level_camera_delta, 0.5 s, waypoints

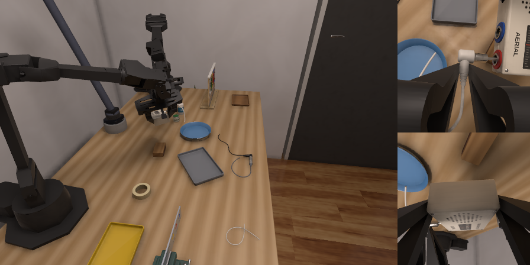R -147 400 708, -13 87 47, -91 8 -41, 56. L -123 406 813, 21 85 -49, -91 -1 -42, 8. Camera 558, -1 55 83, 100 2 0

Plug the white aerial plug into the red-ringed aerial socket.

R500500500500500500490 L493502495500501500492
